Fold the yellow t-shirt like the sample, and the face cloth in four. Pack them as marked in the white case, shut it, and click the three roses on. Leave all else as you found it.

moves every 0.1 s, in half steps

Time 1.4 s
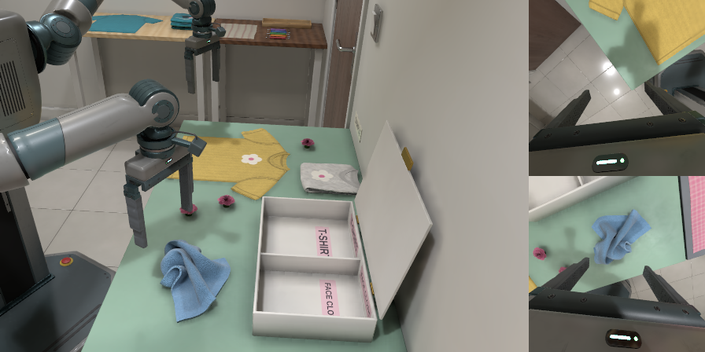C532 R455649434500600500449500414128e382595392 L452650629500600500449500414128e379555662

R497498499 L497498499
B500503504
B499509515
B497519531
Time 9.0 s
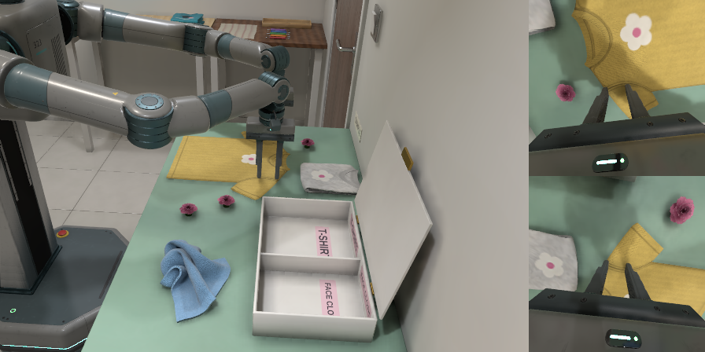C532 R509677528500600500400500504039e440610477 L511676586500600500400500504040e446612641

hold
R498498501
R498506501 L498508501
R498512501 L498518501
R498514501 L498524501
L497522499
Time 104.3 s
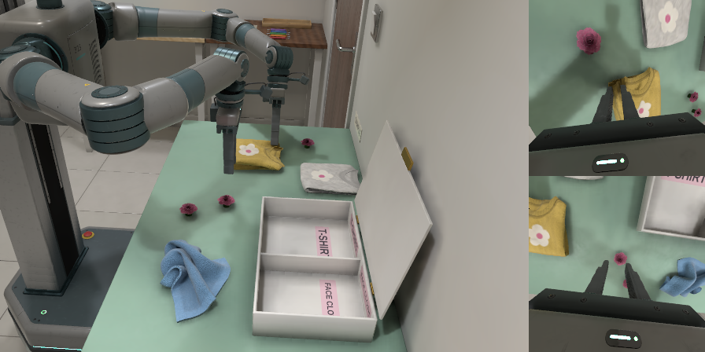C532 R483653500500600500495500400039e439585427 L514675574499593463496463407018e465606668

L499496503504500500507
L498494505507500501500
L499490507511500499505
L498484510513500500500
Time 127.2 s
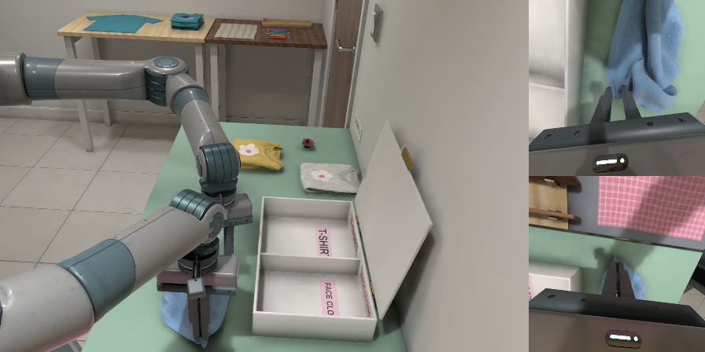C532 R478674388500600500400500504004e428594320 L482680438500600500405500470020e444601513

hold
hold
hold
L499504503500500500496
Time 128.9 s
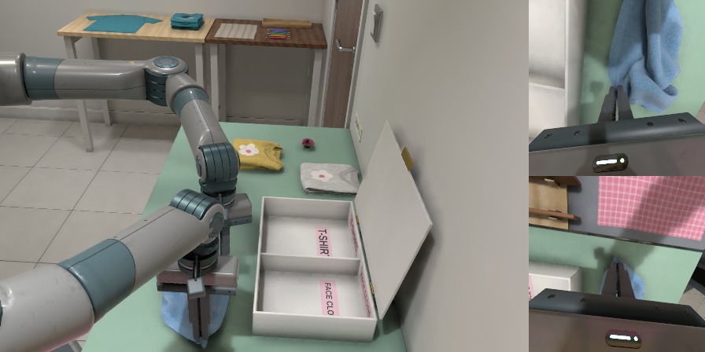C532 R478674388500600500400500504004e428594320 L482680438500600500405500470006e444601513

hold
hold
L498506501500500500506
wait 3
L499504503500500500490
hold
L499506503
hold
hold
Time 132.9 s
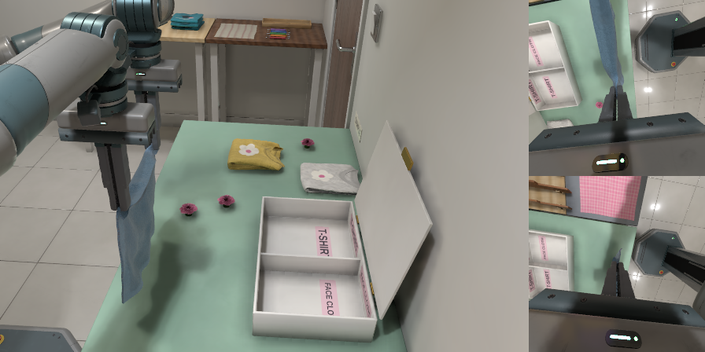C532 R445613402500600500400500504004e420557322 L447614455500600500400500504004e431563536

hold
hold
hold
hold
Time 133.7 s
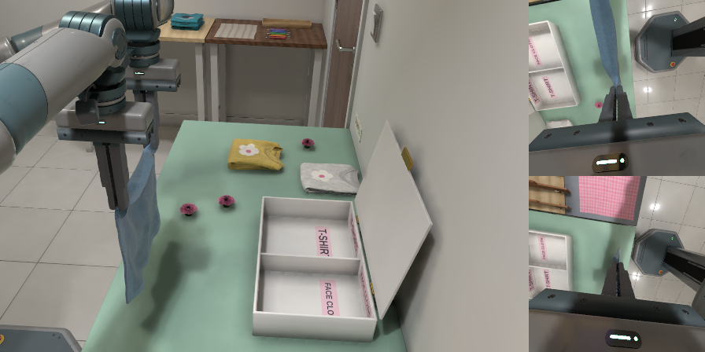C532 R445613402500600500400500504004e420557322 L446614455500600500400500504004e430563536

hold
L497498499
hold
hold
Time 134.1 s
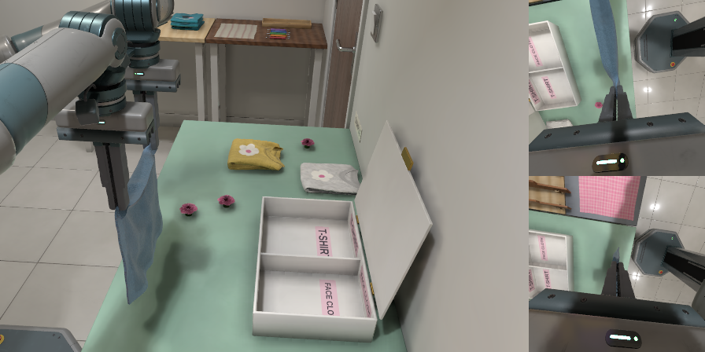C532 R445613402500600500400500504004e420557322 L446614455500600500400500504004e431563536

hold
hold
hold
hold
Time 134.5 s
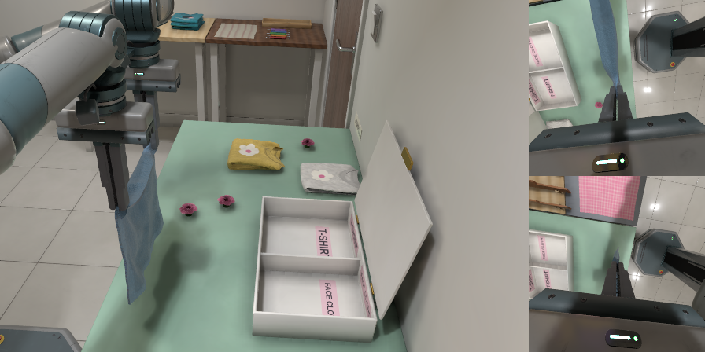C532 R445613402500600500400500504004e420557322 L446614455500600500400500504004e431563536

hold
hold
hold
hold
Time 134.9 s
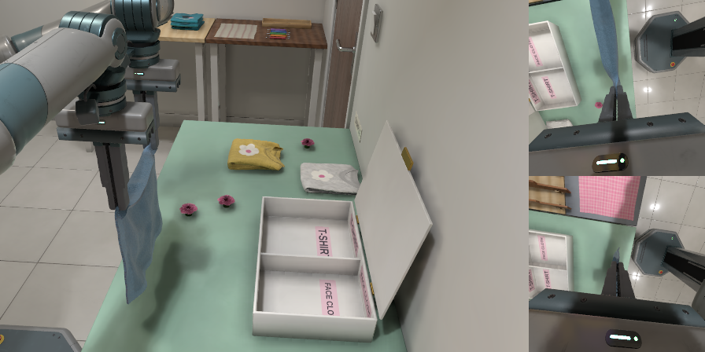C532 R445613402500600500400500504004e420557322 L446614455500600500400500504004e431563536

hold
hold
hold
hold
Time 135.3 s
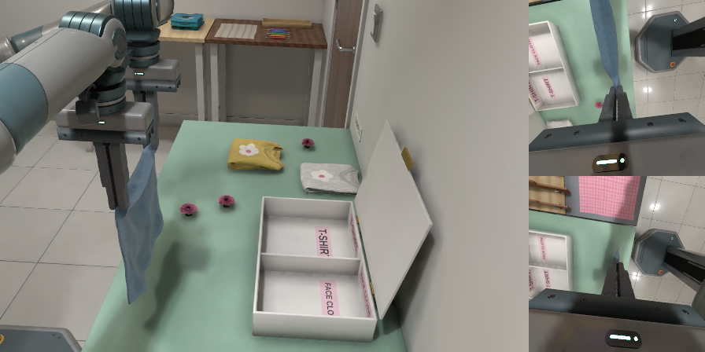C532 R445613402500600500400500504004e420557322 L446614455500600500400500504004e431563536

hold
hold
hold
hold
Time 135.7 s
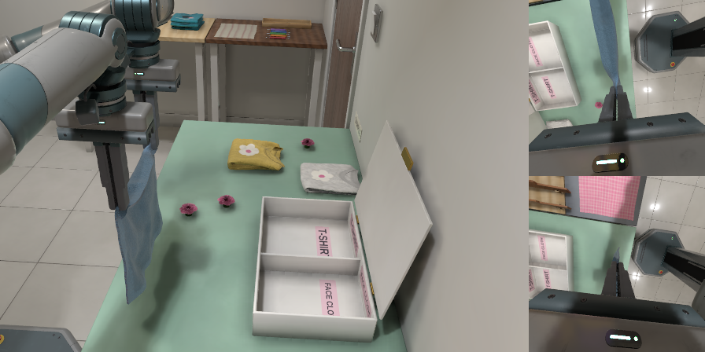C532 R445613402500600500400500504004e420557322 L446614455500600500400500504004e431563536

hold
hold
hold
hold
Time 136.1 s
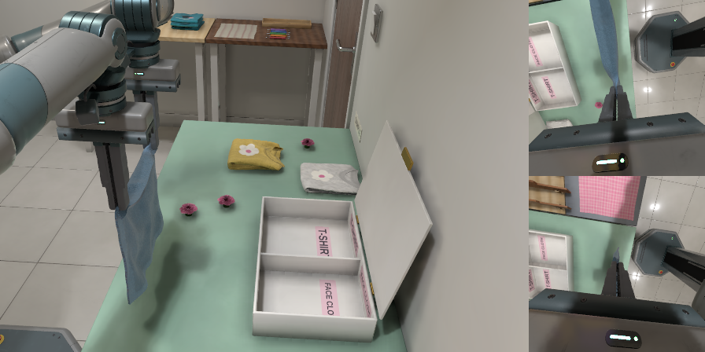C532 R445613402500600500400500504004e420557322 L446614455500600500400500504004e431563536

hold
hold
hold
R487498500 L485498501
R473498499 L472498502
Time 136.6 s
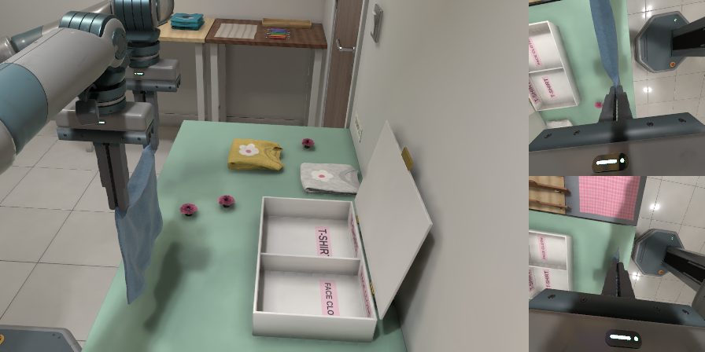C532 R444613402500600500400500504004e420557322 L446614455500600500400500504004e430563536

R453500500 L455500504500502500500e494494510
R440502500 L442502503e490488511
R427506499 L429504505e490490511
R420512498 L420508505
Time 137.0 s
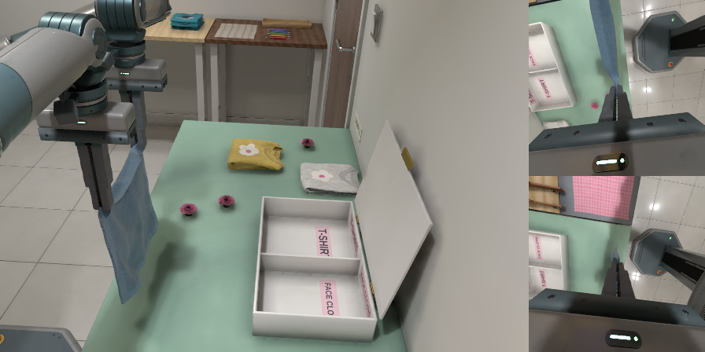C532 R437613402500600500400500504004e418556320 L439614455500600500400500504004e429561538

R418520499 L418516504
R420530500e492498488 L422526504
R432546501 L433542503
R447562501 L448556503
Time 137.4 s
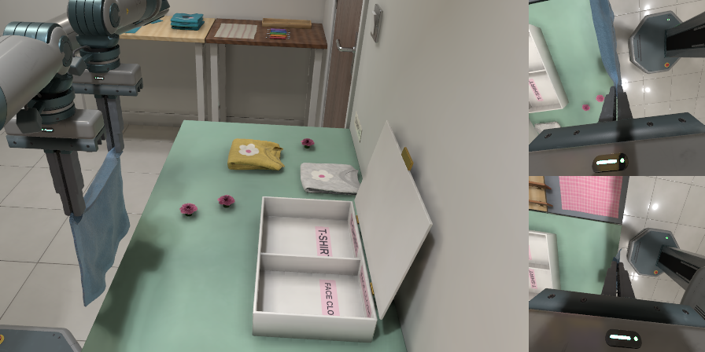C532 R425618403500600500400500504004e417555319 L427618456501600500400501504004e428561540

R462574500 L463570502
R476580500 L474578501
R487582500501498502500 L485584501
R496582500 L496584500499502503500
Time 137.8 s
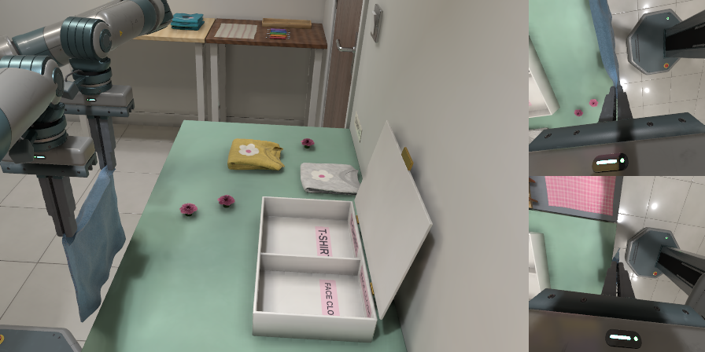C532 R420630403500600500400500504004e419561318 L422630456500600500400500504004e430567540

R513578500501498502500 L513578500500500504500e514554502
R529572500500500504500 L531572501500500504500
R548564499500500504500e516548501 L548564499500500504500
R559558499500500504500 L559558499
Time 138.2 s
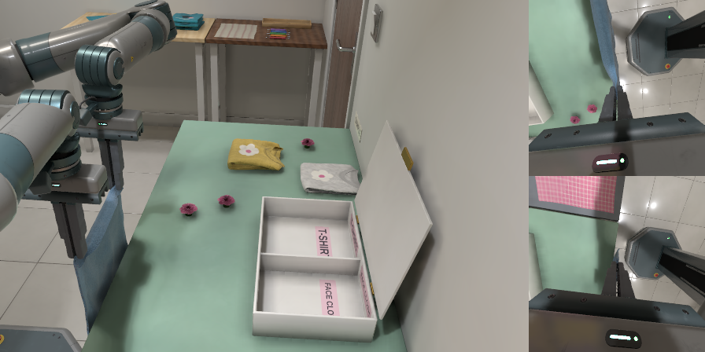C532 R424642403497600500400497504004e422569318 L426642456497600500400497504004e432575540

R565550498 L565552498500502504500
R570546498501498502500 L568546499
R570542498501498502500 L570544498
R572542499500500504500 L572542499501500502500
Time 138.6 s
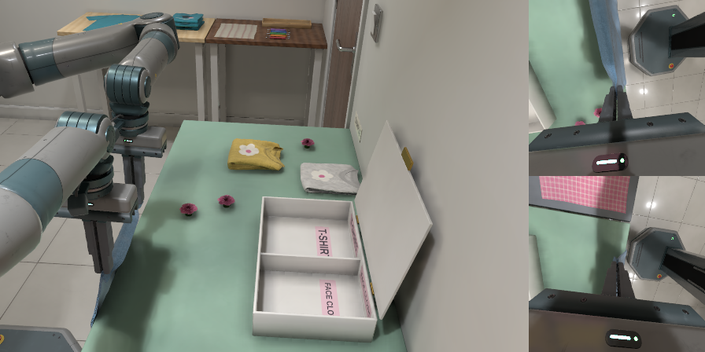C532 R435650402495600500400495503004e424576319 L437650455495600500400495505004e434582540

R572542499 L572542499499500503500
R572542499500500504500 L572540499500500504500
R572542497 L572542499500500504500
R572542497500498504500 L572542497501500506500e513526476
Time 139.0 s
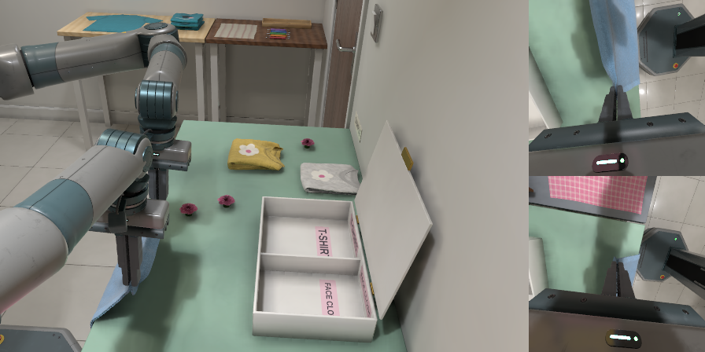C532 R446656402492600500400492504004e427582321 L448656455492600500400492505004e435588538

R572542497501500506500e517532521 L570542498501500506500
R572542497501500506500e518528529 L572542497501500506500
R572540499501500506500 L572538499501500506500
R572540499501500506500 L572540499501500506500
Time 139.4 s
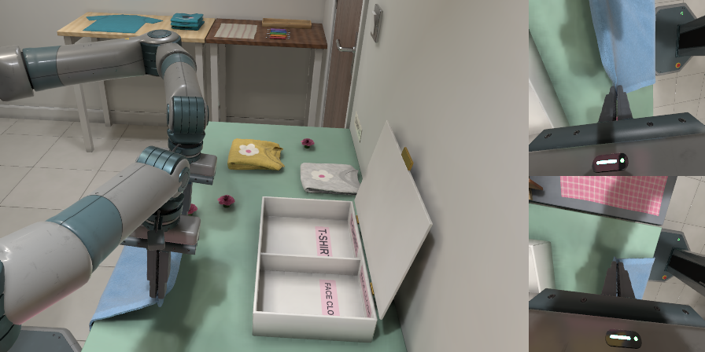C532 R458663401489599501401489504004e429586324 L460663454488599501401488504004e438591533

R574536498501500506500 L572538499501500506500
R574534498501500506500 L574536498499500507500
R574532498501500506500 L574534498
R574532498499500507500 L576532497499500507500
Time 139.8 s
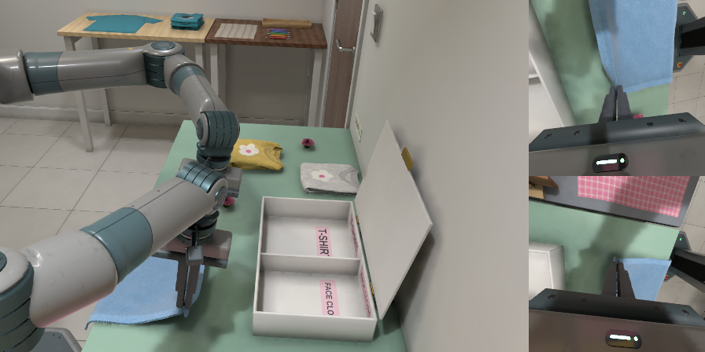C532 R469669401484599501401484504004e432591330 L471669454484599501401484504004e440596527

R577530499 L576528497
R577528499500498504500 L576526497500500504500
R574524498500500504500 L572524499502500504500
R568520499 L568520499502500504500e516514431
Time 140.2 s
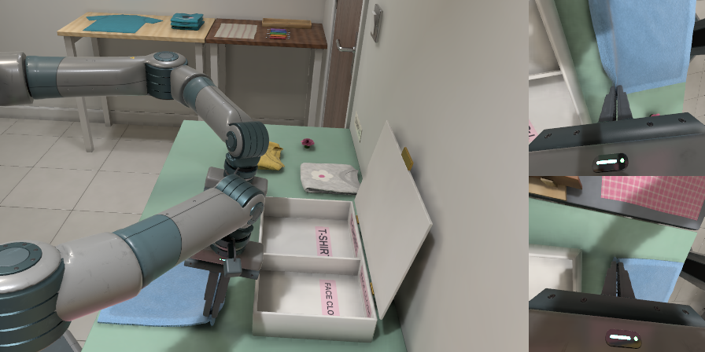C532 R482674400481598501402481504004e436595339 L484674453481598501402481504004e443600519

R556514498499500503500 L557516499
R546510498 L546510498501500502500
R529506500 L529506500
hold
